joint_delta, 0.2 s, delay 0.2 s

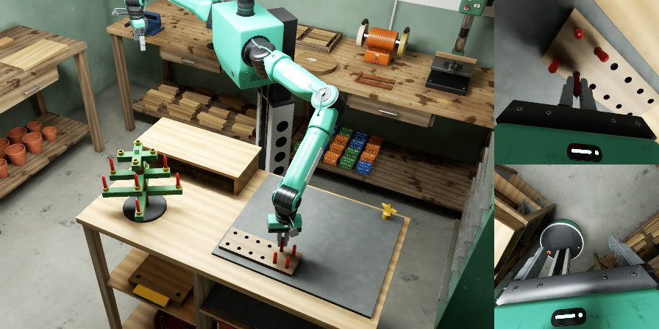R joints 108 62 -91 122 -74 98 -118, 462 -278 368, 0 0 -100, 0 -100 0, 110. L joints 67 100 -102 70 -72 58 34, 278 847 70, 1 0 -100, 93 -36 1, 11. Torso joints 753. Base. Camera 881 1820 1319, -33 -71 -62, -91 41 2

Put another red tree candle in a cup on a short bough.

R499499500499499500499500 L537536590574421605574489 B500500500
